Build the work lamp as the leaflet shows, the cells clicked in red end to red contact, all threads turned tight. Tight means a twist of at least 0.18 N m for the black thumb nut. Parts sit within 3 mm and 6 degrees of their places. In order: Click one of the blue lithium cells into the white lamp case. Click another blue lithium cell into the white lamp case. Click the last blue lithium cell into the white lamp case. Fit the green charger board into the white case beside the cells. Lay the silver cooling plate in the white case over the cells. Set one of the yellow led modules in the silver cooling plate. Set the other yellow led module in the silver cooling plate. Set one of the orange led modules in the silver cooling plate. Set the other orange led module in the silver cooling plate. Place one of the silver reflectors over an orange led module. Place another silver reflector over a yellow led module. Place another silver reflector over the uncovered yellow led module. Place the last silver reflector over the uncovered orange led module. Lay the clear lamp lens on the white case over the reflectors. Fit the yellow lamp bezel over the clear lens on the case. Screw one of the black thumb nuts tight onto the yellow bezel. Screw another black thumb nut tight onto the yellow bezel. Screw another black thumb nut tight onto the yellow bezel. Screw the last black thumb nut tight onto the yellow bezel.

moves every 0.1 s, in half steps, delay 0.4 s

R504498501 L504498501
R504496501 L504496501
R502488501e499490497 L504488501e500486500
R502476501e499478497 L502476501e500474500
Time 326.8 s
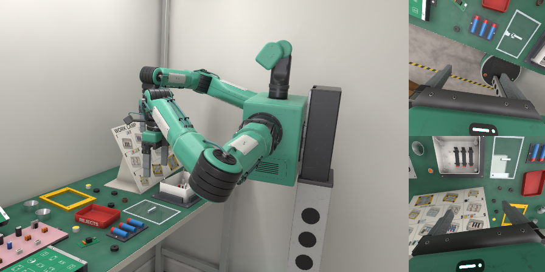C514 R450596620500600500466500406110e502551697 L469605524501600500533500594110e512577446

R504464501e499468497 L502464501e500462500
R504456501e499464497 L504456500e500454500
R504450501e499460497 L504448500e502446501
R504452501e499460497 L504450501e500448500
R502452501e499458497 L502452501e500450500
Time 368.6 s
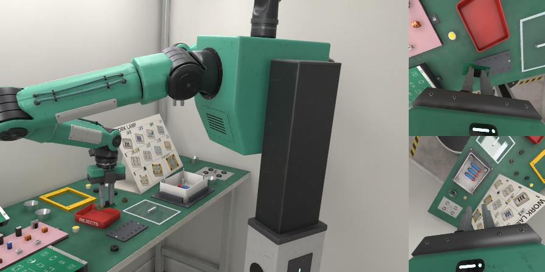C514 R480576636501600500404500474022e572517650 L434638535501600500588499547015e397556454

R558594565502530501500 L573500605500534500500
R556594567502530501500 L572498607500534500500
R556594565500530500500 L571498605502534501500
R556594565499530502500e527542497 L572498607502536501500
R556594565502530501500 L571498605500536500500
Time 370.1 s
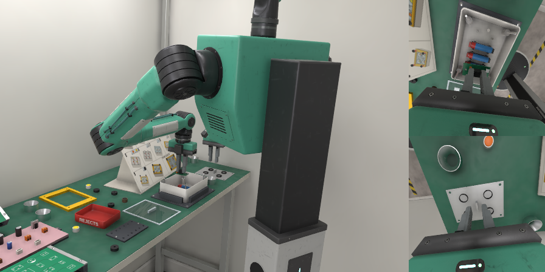C514 R523651688500600500412500547022e596553648 L490638621500600499589499455015e431584548

R498496495
hold
hold
hold
R501498498
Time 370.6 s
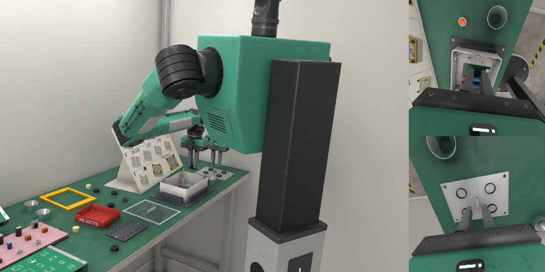C514 R525654690500600500412500547022e596554648 L498638633500600500587500450015e442582558

L499498497
R500496496 L497498497
hold
hold
hold
L499522497
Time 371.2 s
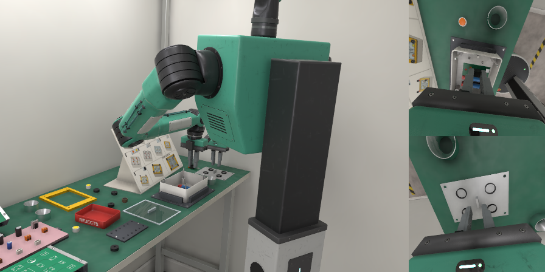C514 R525654690500600500412500547022e596554648 L498638633500600500587500450015e442582558

L499546497499500497500
R499496497 L500562496
L500566496
L500560496
L499548497
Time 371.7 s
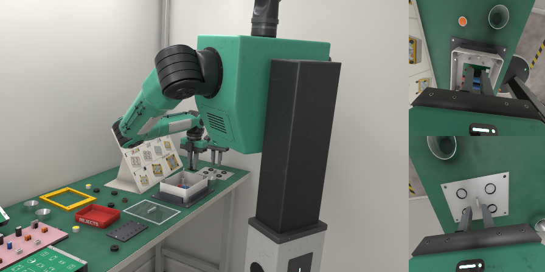C514 R525654690500600500412500547022e596554648 L497641633500600500587500450015e442582557

L499534497
L499524497
L499512497
hold
hold
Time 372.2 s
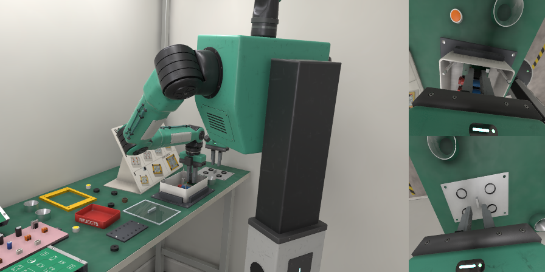C514 R525654690500600500412500547022e596554648 L498657632501600499587498450015e447589555

R499516497
R496534499501502498500
R497544497
R499538497500500500500
R501522496
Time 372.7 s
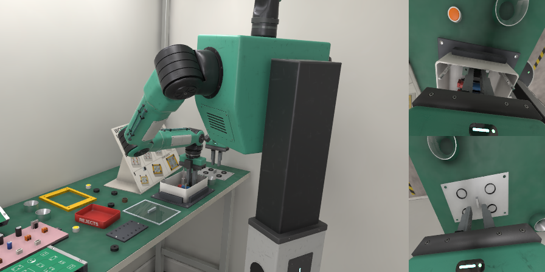C514 R525655690500600500412500547022e595555648 L497659633501600500587499450015e447589555

hold
hold
R499496497500500500478
hold
hold
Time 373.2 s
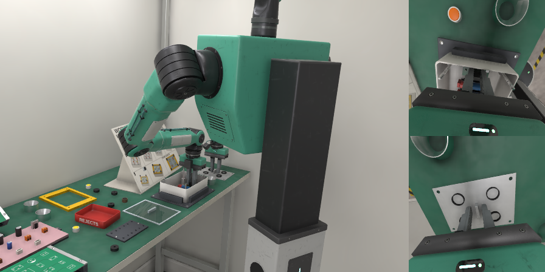C514 R524663690500600500412500547022e592560646 L497659633501600500587499450015e447589555

hold
hold
hold
L499498497500500500500
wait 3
L499498497500500500510
L499498497500500500507
hold
hold
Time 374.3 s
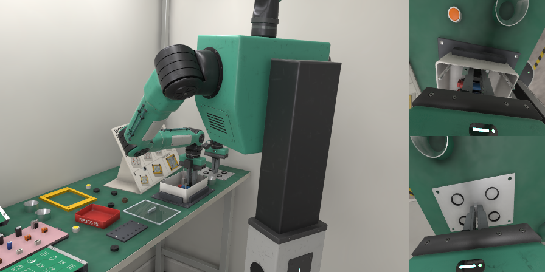C514 R524663690500600500412500547005e592560646 L497659633501600499587499450015e447589555

R499488497 L501490498
R499466497 L501470496
R498438495500494500500 L500442496
R494406487500478500500 L499410497
R484398470500462500500 L495392492
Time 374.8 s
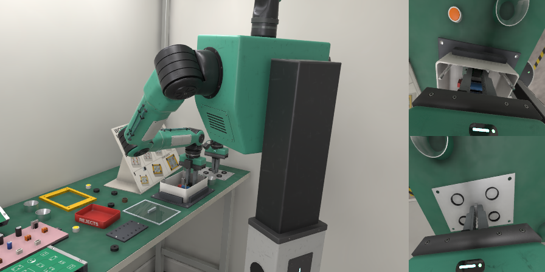C514 R524663690500600500412500547005e592560646 L497659633501600499587499450022e447589555

R468412445500448500500 L483386478
R455438423501440498500 L463404458500500500516
R445466408501436498500 L438444433e425484456
R441486402498436499500 L422484414
R440496400498436499500 L416512406
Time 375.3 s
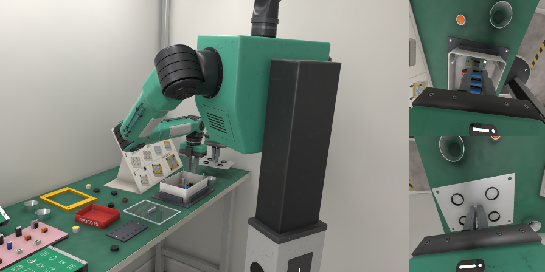C514 R522644686500600500404500529005e598548649 L497639632501600500587499450022e440583556

R442496400500438500500 L416524406
R442496400500436500500 L416526407
R444498401500436500500e441500497 L418526408
R443498403500438500500e436500494 L418526408
R443498403500440500500e433504491 L418526408
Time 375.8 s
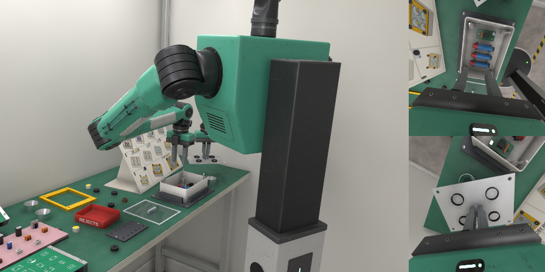C514 R507638662501600500404501471005e591546650 L479630613501600500587499450038e419582537

R444498401498444499500e430506488 L418526408
R448498407498454499500 L418526408
R461498429500474500500 L419526409500502500500
R475498454499490502500 L420526407
R491496479499498502500 L421524410
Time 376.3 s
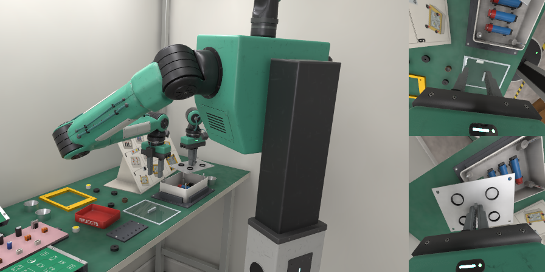C514 R492639636501600501435501424005e575546648 L457637589501600500587499450038e404580508

L422524412
R504498500500500500500 L421524411
L421524411
L419524409
L421524410
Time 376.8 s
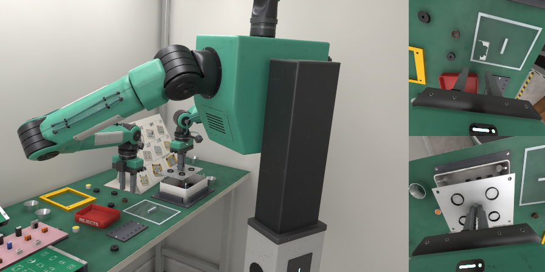C514 R484638623501600500449501414005e567547646 L435645565501600500586499450038e396569479

L424524413
L434520425
L448514441
L469508462
L488504482
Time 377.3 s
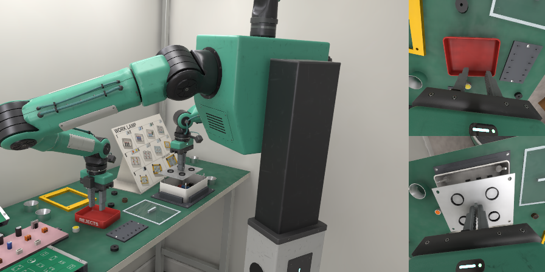C514 R484639623501600500449501414005e567548646 L414652541501600500586499450038e395555458

hold
hold
L503496499
hold
hold
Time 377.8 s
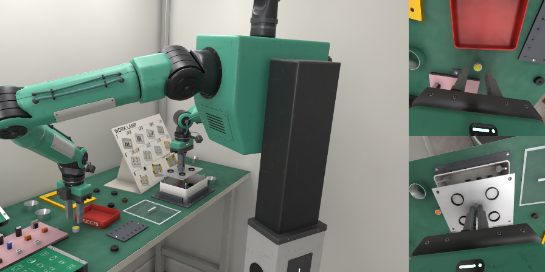C514 R484639623501600500449501414005e567548646 L404655531501600500586499450038e395549452

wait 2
R504498500
R510498497
R513498494
R514498492
R513498494
R515498495500498500500
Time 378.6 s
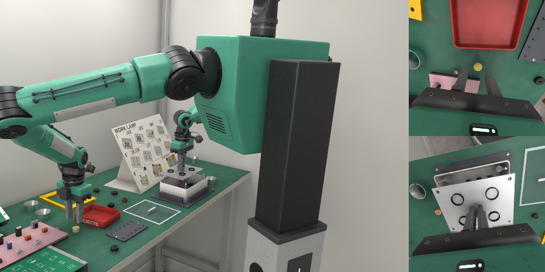C514 R485639623501600500449501414005e567548646 L404655531501600500587499450038e395549452

R513498494
R513498494
R510502497
R505508498
R503510499
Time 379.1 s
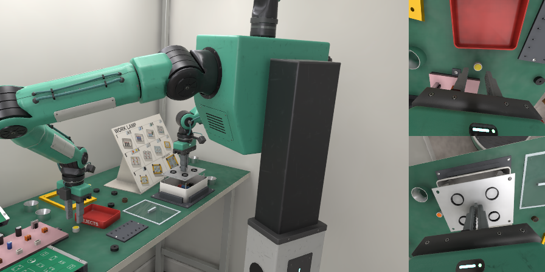C514 R488639621501600500450501413005e570547647 L404655531501600500586499450038e395549452

R503510499
R502508501
R503508499
R503508499
R503510499
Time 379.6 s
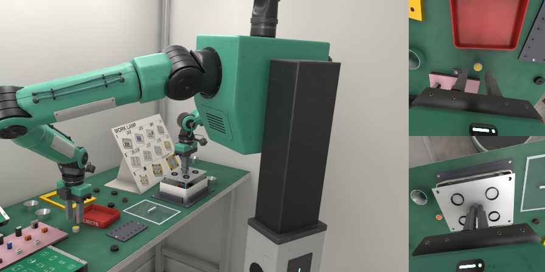C514 R489641621501600500450501413005e570549647 L404655531501600500586499450038e395549452

R503510499
R503510499
R503508499
R503508499
R503508499
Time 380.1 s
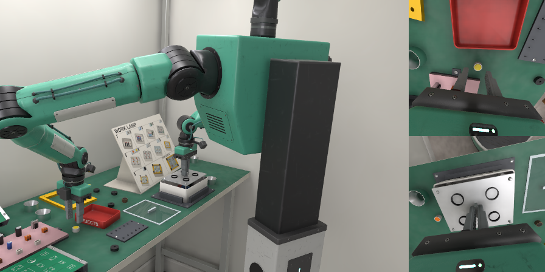C514 R489644621501600500450501413005e569551646 L404655531501600500586499450038e395549452

R502510501
R502508501
R503508499
R503508499
R503510499
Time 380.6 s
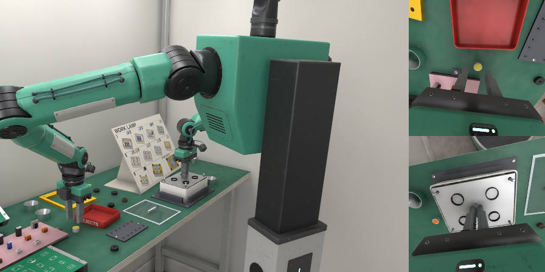C514 R488648621501600500450501413005e569552645 L404655531501600500586499450038e395549452

R503510499
R503510499
R503508499
R503508499
R503508499
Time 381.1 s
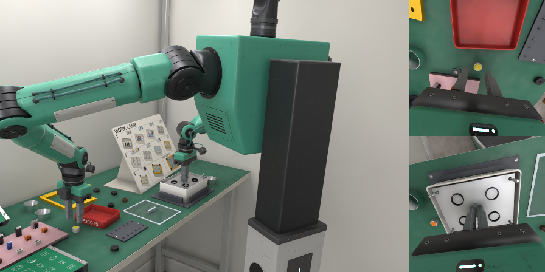C514 R489651621501600500450501413005e568554645 L404655531501600500586499450038e395549452

R503508499
R503508499
R503506499
hold
R504502500
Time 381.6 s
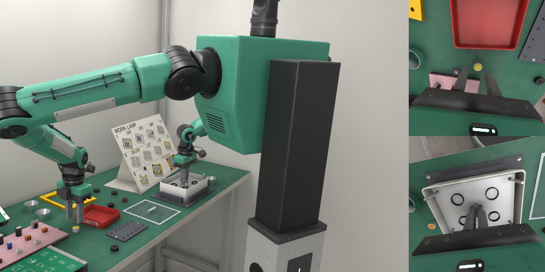C514 R489654621501600500450501413005e568556644 L404655531501600500586499450038e395549452

hold
L502498501
L504508501
L506522500500498500500
L509534499e499516515
L504538500
L502528501502500501500
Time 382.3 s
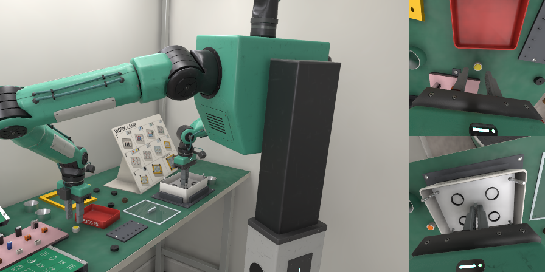C514 R488654621501600500450500413005e568556644 L404656531501600500587499450038e395550453

hold
L503500499
hold
L502498501500500500462
hold
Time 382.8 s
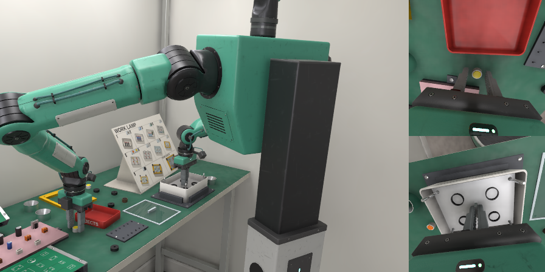C514 R488654621501600500450500413005e568556644 L404663531501600500587499451038e395554455

hold
hold
hold
hold
hold
hold
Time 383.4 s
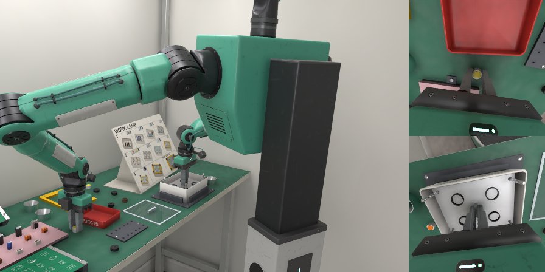C514 R488654621501600500450500413005e568556644 L404663531502600501587499451020e395554455

L504496500
hold
hold
L502498501
hold
R503498499
hold
hold
hold
R503498499500500500511
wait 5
L503496499
R502480501 L503478499
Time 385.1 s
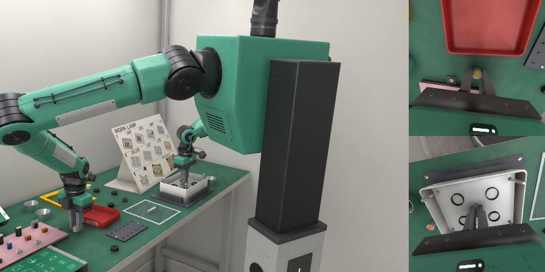C514 R488654621501600500450500413011e568556644 L405663531502600501587499451020e395554455

R504454501 L504454501
R506418502 L509422505
R507390503 L518400514
R523384524 L537404538
R541396548 L559424564
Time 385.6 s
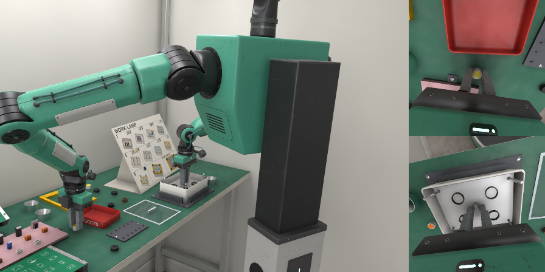C514 R488650621501600500450501413016e569554645 L405659531501600501587499451020e395551454

R562430578500500500500 L576456587
R577464596 L583480596
R586490604 L587496596
R586496604 L587498596e508572608
R584498603 L586500593
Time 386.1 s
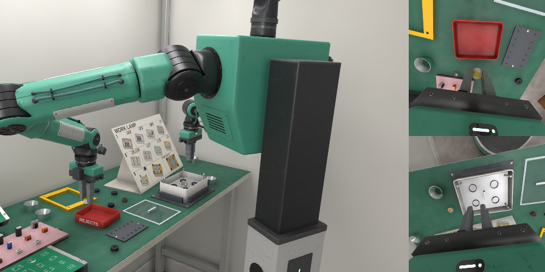C514 R496624631500600501450501413016e582538651 L415639543501600501587499450020e394551458

R584498603 L585498595
R583500603 L588500594
R580498599e552494492 L587498596
R566498579e539490494 L585498595
R549498557 L585498595
